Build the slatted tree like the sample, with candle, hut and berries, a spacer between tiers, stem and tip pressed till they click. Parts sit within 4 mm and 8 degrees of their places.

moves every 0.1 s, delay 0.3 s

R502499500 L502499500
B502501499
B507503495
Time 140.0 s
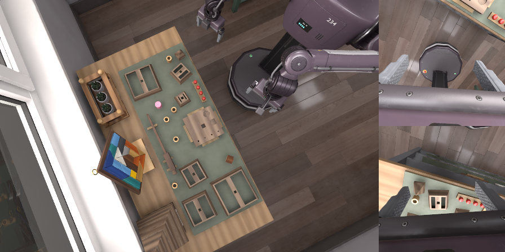C583 R523737390500600500576500434110e546647459 L572714303500600500424500566110e649639312

B514506490
B521509485
R500500498 B528511480
B534514476
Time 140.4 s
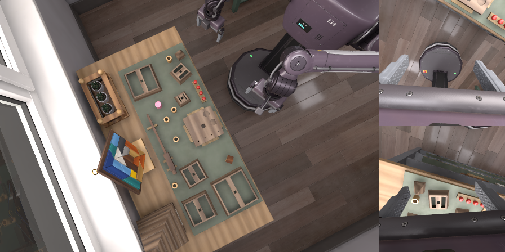C583 R523737390500600500575500434110e546647458 L571714302500600500425500566110e648639311

L501500500 B539516473
B543517470
B546518468
B549519466
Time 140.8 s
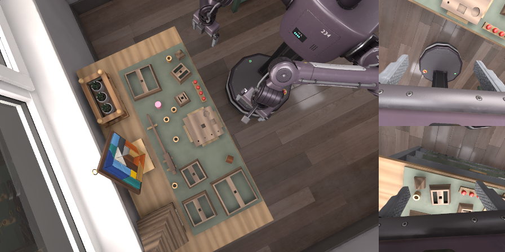C583 R517737384500600500570500429110e545646452 L559714293500600500430500571110e638640300

B551520464
B551520464
B551520464
B550519465
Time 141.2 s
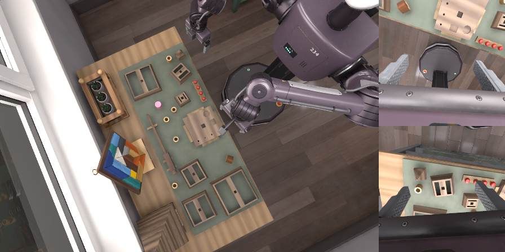C583 R508737377500600500563500422110e543647442 L541714282500600500437500578110e620639281

B547518467
B543517469
B539516472
B535514476
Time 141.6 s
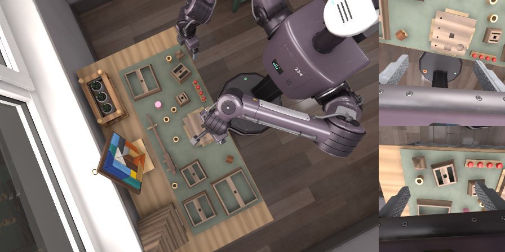C583 R497737370500600500554500416110e539647431 L519714272500600500446500584110e598639263

B529512480
B522509484
B516507488
B509504493
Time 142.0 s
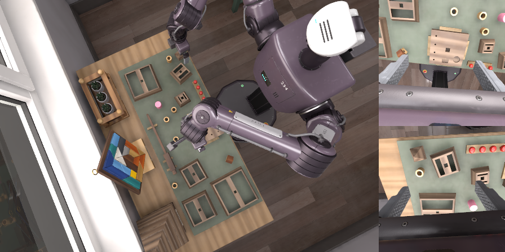C583 R488737366500600500547500412110e536647423 L503714267500600500453500588110e580639250

hold
hold
hold
hold
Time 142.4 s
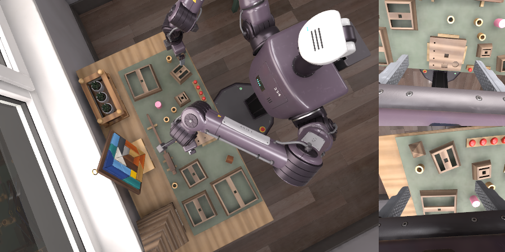C583 R485737365500600500544500410110e534647420 L496715265500600500456500590110e571639245

hold
hold
hold
hold
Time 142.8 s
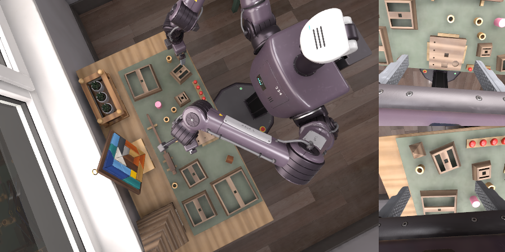C583 R486737365500600500544500410110e534647419 L497714265500600500456500590110e571639245

L497508506500504503460
L490517513501509505460
L485525519501513507460
L482529522501515509500
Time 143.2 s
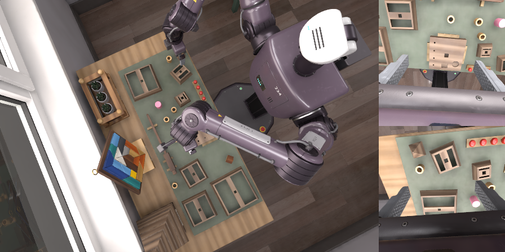C583 R486737365500600500544500410110e534647419 L496715265500600500456500590110e571639245

L481531524502516510500
L481530524502516510460
L482530524502516510463e487515502
L481530525502517510500e486515504
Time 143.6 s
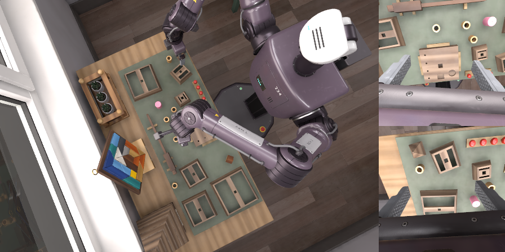C583 R485737365500600500544500410110e534647419 L489727274489599502476495597096e567644242

L482530524501517510500e485517505
L482530524501516510500e484519505
L482530524502516509500e484521506
L481530525502516509500e484522508
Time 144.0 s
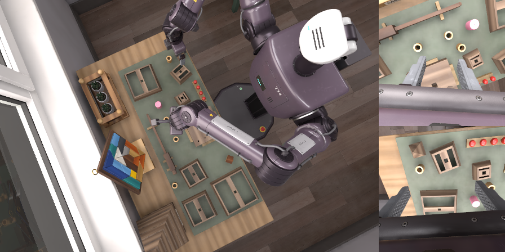C583 R486737365500600500544500410110e534647419 L480740285476597509502491600052e562651242

L481530524501516510500e484524509
L482530524501516510500e485525510
L482530524502517510500e485527511
L482529525502517510500e486532509
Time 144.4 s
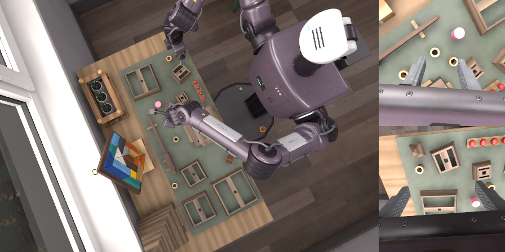C583 R485737365500600500544500410110e534647419 L471754296467593518527491596052e555659245

L482529524501516510500e486539508
L483528524501515509500e488542508
L486523519501513508500e491537508
L491517514501510506500e495530505
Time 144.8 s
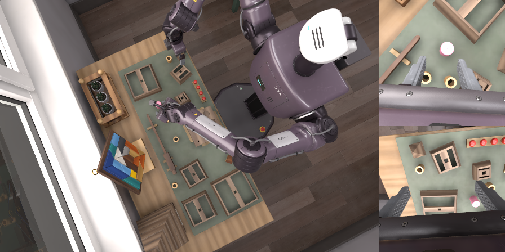C583 R486737365500600500544500410110e534647419 L462768307460587529551495586052e549671249

L495508507501505504500
hold
hold
L502499499
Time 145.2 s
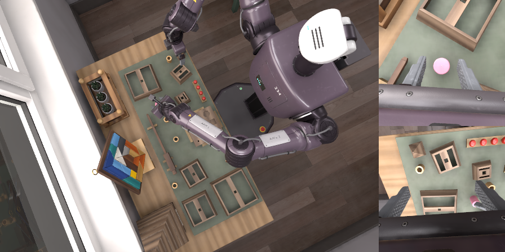C583 R485737365500600500544500410110e534647419 L456777315457582537566500575052e545686251

hold
hold
L502499499
L503499498
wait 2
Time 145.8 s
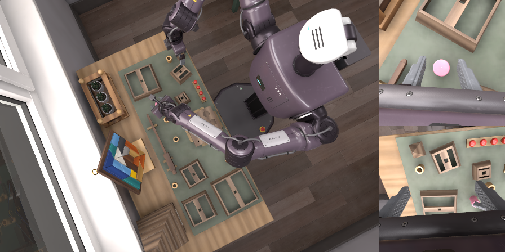C583 R485737365500600500544500410110e534647419 L456777315457582538566500575052e545687251

hold
L502506501
L502514501
L502520501
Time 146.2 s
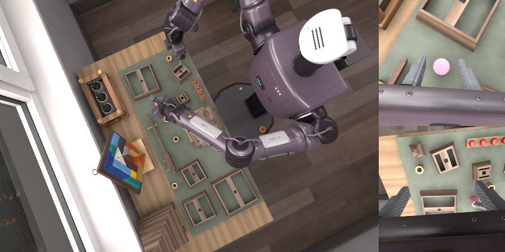C583 R486737365500600500544500410110e534647419 L456777315456582538566500575052e545687251

L501521500
L501518500e500520504
L501514499
L502508499
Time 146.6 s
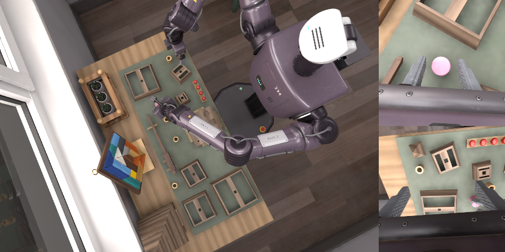C583 R486737365500600500544500410110e534647419 L457783315457582538566500575052e544691252

hold
hold
L501499499500500500476
L501499499
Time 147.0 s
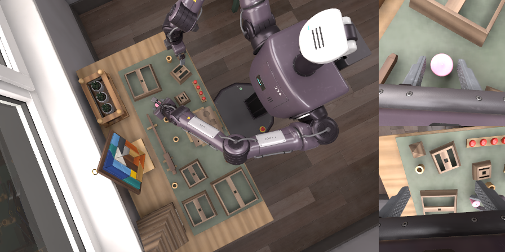C583 R485737365500600500544500410110e534646419 L457790315457582538566500575052e544697253

hold
hold
hold
hold
L502497500
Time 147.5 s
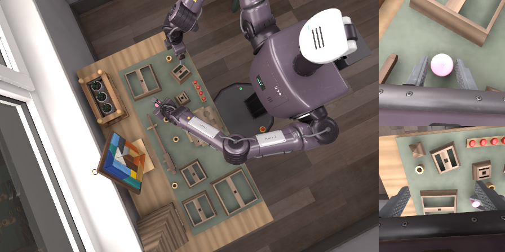C583 R485737365500600500544500410110e534646419 L456790315457582538566500575038e544697253

L503486499500500500494
L507475498500501500500
L522473495500504500500
L538478493500506500500
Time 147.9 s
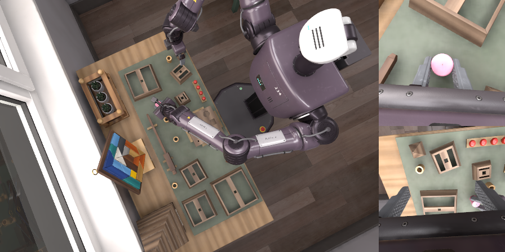C583 R485737365500600500544500410110e534646419 L457789315457582538566500575033e544697253

L546483491500508500500e514478467
L550488490500509500500e516479469
L551492490500509500500e517486470
L551494491501509500500e518488472
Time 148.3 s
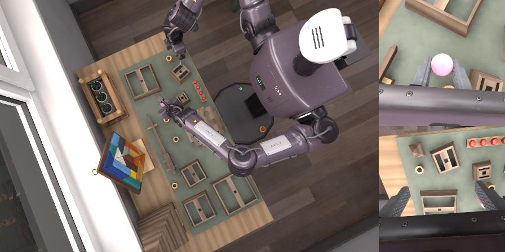C583 R486737365500600500544500410110e534646419 L468779313459582540570501571033e547689243

L552497491500509499500
L552499490500509499500
L551499490500508500500
L552500490500508500500e521493479
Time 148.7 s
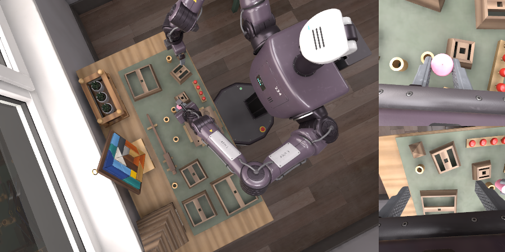C583 R486737365500600500544500410110e534646419 L490775309464582545579501561033e556680229

L550501490500509500500e520493482
L545502492500508499500e520503480
L531509495500505499500e514515483
L515516497500503500500
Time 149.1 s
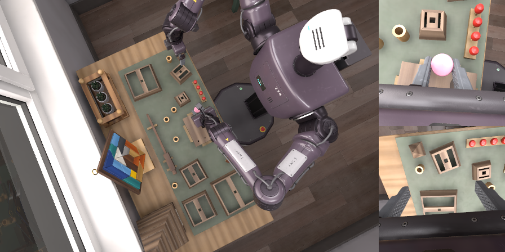C583 R486737365500600500544500410110e534647419 L512775305470582549586501550033e565677218

L505512499
hold
hold
hold
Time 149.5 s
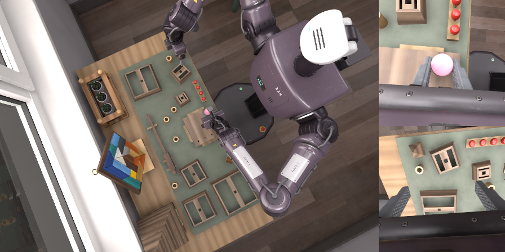C583 R486737365500600500544500410110e534647419 L523780303475582551590500544033e571681212

L501501499
L501503499
L501505500
L501506500
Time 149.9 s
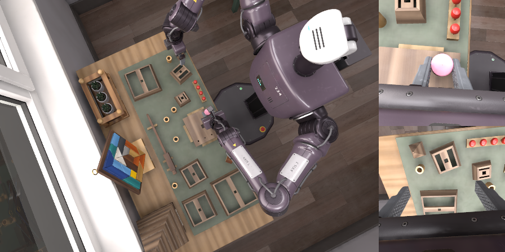C583 R486737365500600500544500410110e534647419 L523780303475582551590500544033e571682212

L501506500
L501505500
L501503500
hold
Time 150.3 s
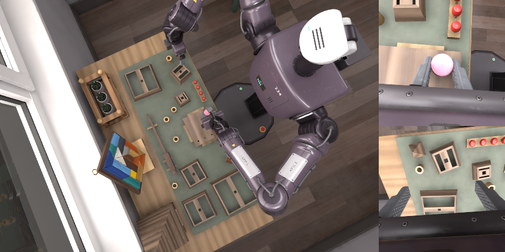C583 R485737365500600500544500410110e534647419 L523783303474582551590500544033e570683212

hold
L502499500500500500511
L502497500e502505498
L502488500e506504495
L501479502500500500503e505496497
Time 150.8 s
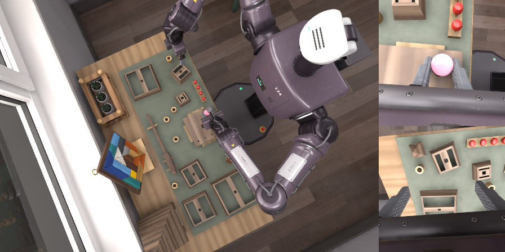C583 R486737365500600500544500410110e534647419 L523784303474582551590500544033e570684212

L499476512496500498500
L497480524492500496500
L495491534489500495500
L494502539488500494500e458490555
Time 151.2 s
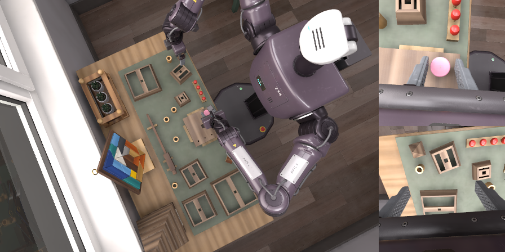C583 R486737365500600500544500410110e534647419 L523778304475583550590500544044e572684211

L495506534489500495500
L498506524492500496500
L501503511496500498500
L501500502
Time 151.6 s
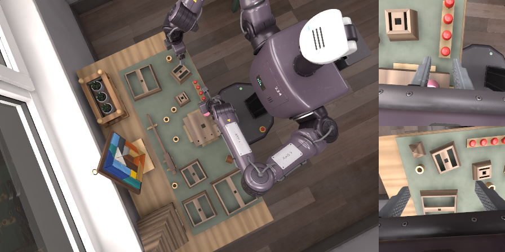C583 R485737365500600500544500410110e534647419 L520776319482592536590500544036e557678228

hold
hold
L501500500
hold
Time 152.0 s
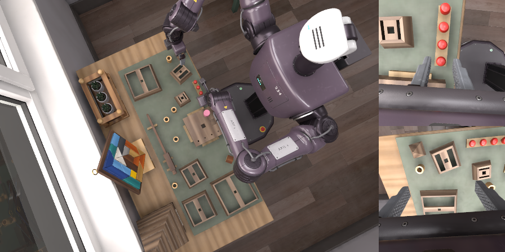C583 R486737365500600500544500410110e534646419 L520777324485594531590500544036e551678239

hold
L502500500
hold
hold
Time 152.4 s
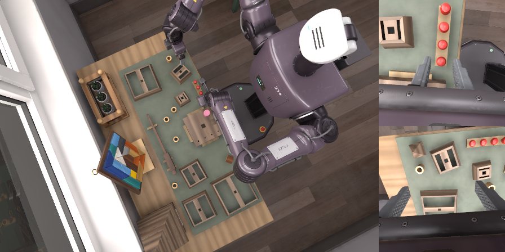C583 R485737365500600500544500410110e534647419 L519777324485594531590500544036e551678239

L501499500
hold
L501503500
L501511500
L501518500
L501521500
L502520500e496511506
L501517499
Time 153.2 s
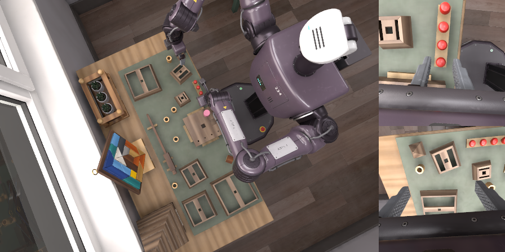C583 R486737365500600500544500410110e534647419 L520780324485594531590500544036e550679240

L502511500
hold
L501500499
L500499499500500500477
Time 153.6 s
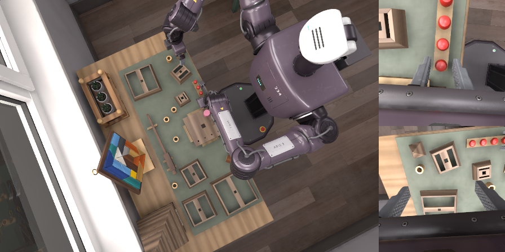C583 R485737365500600500544500410110e534647419 L520788324485594531590500544036e548684241

hold
hold
hold
hold
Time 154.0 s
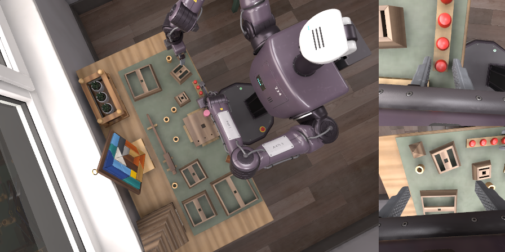C583 R486737365500600500544500410110e534647419 L520790324485594531590500544036e548685241

hold
hold
hold
L502498500500500500491
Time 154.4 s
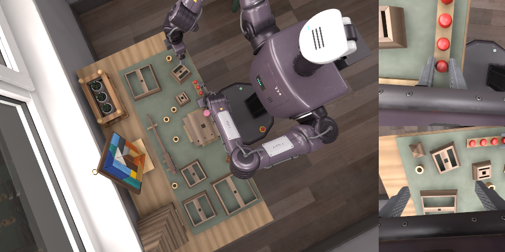C583 R486737365500600500544500410110e534647419 L519790324485594531590500544020e548685242

L502488500
L501477499
L501471499
L501470497500499500500e506480494
L499475482500496500500
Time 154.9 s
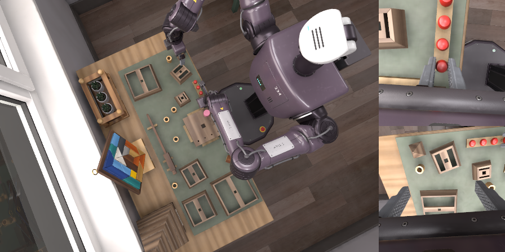C583 R485737365500600500544500410110e534647419 L519786324485594531590500544020e549684241

L496480466500493500500
L495484454500491500500
L495486449500491500500e526490466
L495490448500491500500e528491468
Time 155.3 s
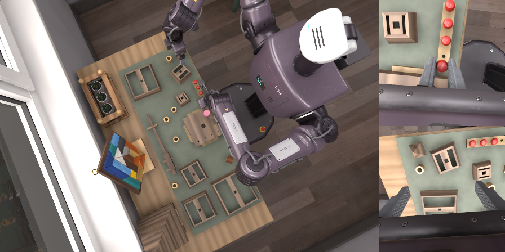C583 R486737365500600500544500410110e534646419 L519776321484594530589500546020e552676237

L494493449500490500500e528495471
L494496449500490500500e528499473
L494499448499490500500e528501475
L494501447499490500500e527502478
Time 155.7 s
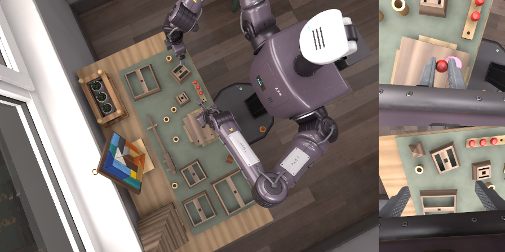C583 R486737365500600500544500410110e534646419 L516770297479594528580500560020e564672221

L495503450500491500500e524502483
L496511463500493500500e515507488
L498520478500495500500e504512494
L499524490
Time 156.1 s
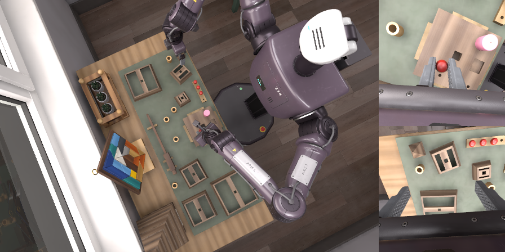C583 R486737365500600500544500410110e534647419 L513769274476594524570500571020e577672210

L500522497
L501513500
hold
hold
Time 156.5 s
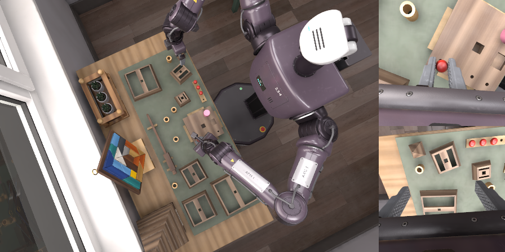C583 R486737365500600500544500410110e534647419 L512778265475594523566500575020e581676207

hold
hold
hold
hold
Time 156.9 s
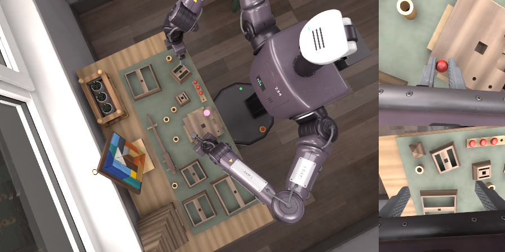C583 R486737365500600500544500410110e534647419 L512780265474594523566500575020e580678207

L501499499
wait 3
L500501501
L500503501501500499500
L501506501
L501509500
L501509500
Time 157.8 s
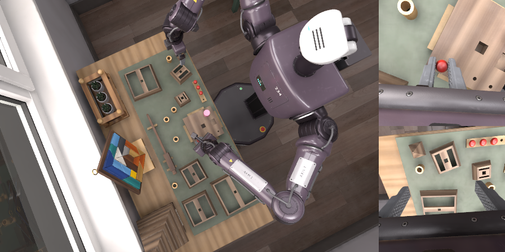C583 R486737365500600500544500410110e534647419 L512780265474594523566500575020e579678207

L501508500
L501504500
hold
hold
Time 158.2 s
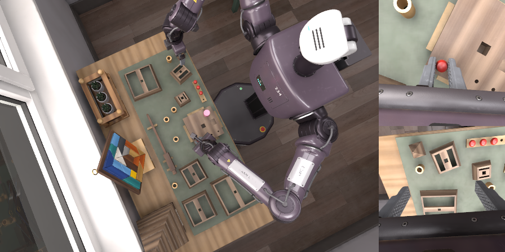C583 R486737365500600500544500410110e534647419 L512784266475594524566498575020e578680207

L501499500500500500511
L501497500
L501487504
L502477511500502501516
L503477527500505501500e490487510
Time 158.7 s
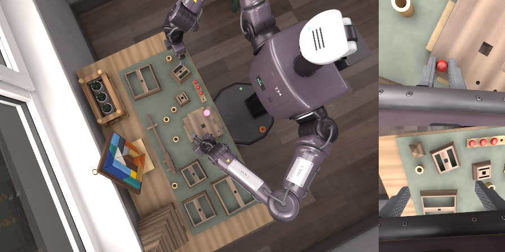C583 R486737365500600500544500410110e534647419 L512785266475594523566498575020e578681207

L504483543500507500500e479489517
L504488551500508500500e473493523
L505491553500509500500
L505494553500510500500
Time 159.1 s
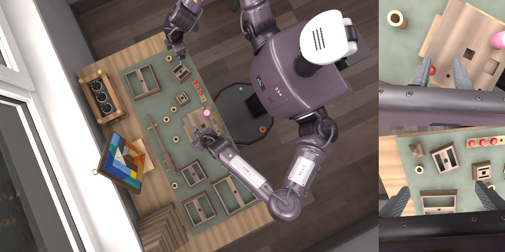C583 R486737365500600500544500410110e534647419 L512777274476594525570499572036e577677209

L505497553500509501500
L505500553500509501500e471502536
L505502553500509500500e473502537
L505505552500509500500e475506539
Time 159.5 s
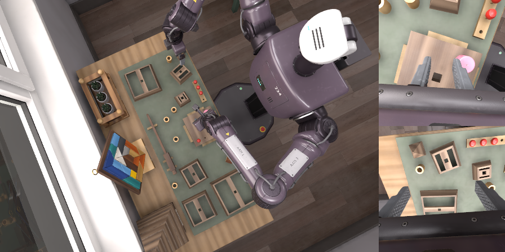C583 R485737365500600500544500410110e534647419 L513774298480594527579499561036e564675220

L505507549500509501500e478510540
L504505541500507501500e484508533
L503503530500505501500e489506526
L502501515e495503513
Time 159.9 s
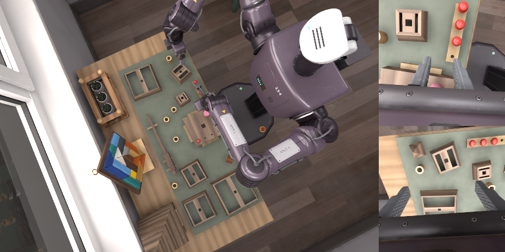C583 R485737365500600500544500410110e534646419 L515775318483594529586499552036e552677236

L502500504501501500500
hold
hold
hold
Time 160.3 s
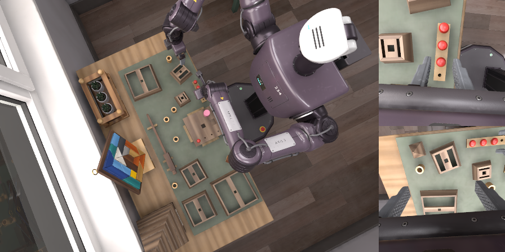C583 R486737365500600500544500410110e534646419 L516777332484594530590501545036e547679247

L501507500
L501515500
L501520499
L501521499
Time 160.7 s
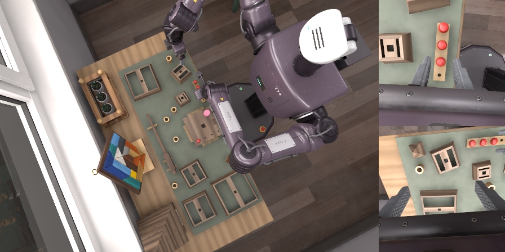C583 R486737365500600500544500410110e534647419 L516778332485594531590500544036e547679247

L501519499
L501515499e498507504
L501508499
hold
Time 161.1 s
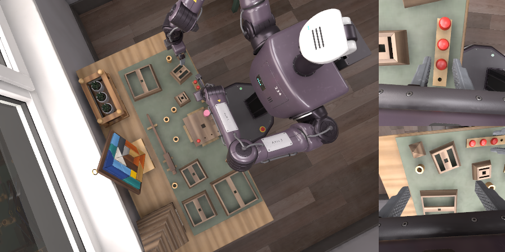C583 R485737365500600500544500410110e534647419 L516787332485594531590500544036e546685248

hold
L501499499500500500477
hold
hold
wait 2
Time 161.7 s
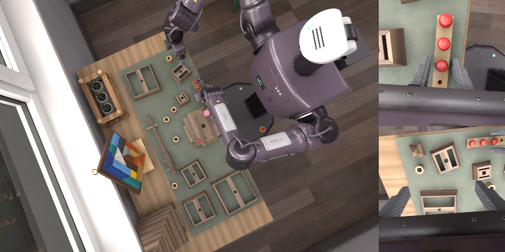C583 R486737365500600500544500410110e534647419 L515790332485594531590500544036e546686249

L502500500
L502498500
L502488500500500500491
L501476500
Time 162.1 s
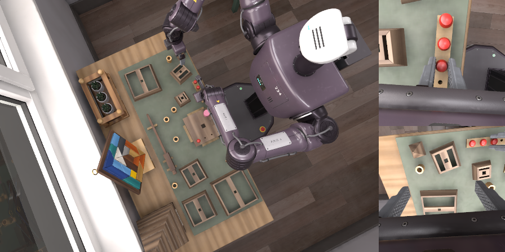C583 R486737365500600500544500410110e534647419 L515790332485594531590500544020e546686249

L501470499
L502469495500499500500
L503474480500496500500e510482482
L504481462500493500500e516483469
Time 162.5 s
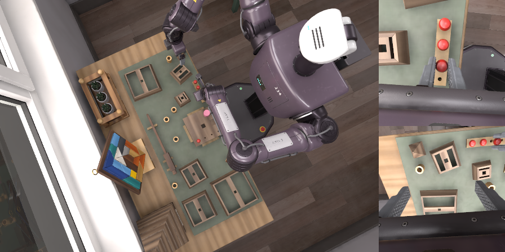C583 R485737365500600500544500410110e534647419 L515783332485594531590500544020e546684248

L505485451500492500500
L505487447500491500500
L505491446500490500500
L505493446500490500500e532493463
